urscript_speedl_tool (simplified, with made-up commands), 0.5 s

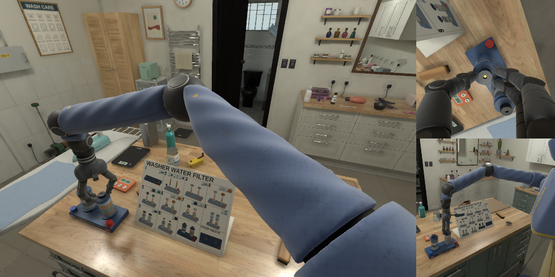R -462 621 580, -1 100 0, -80 -1 -60, 36, tips 0 -30 176, 15 29 178, -15 29 178. Base. Camera 780, 0 51 86, 100 0 0

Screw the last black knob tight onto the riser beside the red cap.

speedl(in_tool([0.000, -0.002, -0.004, 0.00, -0.01, -0.72]), a=5)
rq_move(201)
set_thumb([0.000, 0.008, 0.000])
set_index([0.000, 0.001, 0.000])
set_middle([0.000, -0.001, 0.002])
set_base([0.000, 0.000, 0.000])
